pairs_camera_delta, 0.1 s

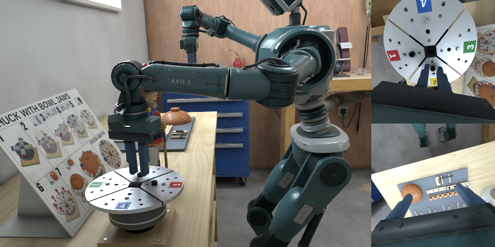R 29 -226 1284, 6 96 26, -13 27 -96, 110. L -104 102 708, 6 96 26, -89 -6 45, 20. Base. Camera 403, -6 -96 -26

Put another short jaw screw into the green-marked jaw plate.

R: position x=+0 y=+0 z=+0 | L: position x=+1 y=-7 z=-2 | base forward=+0 left=+0 turn_left=+0.0
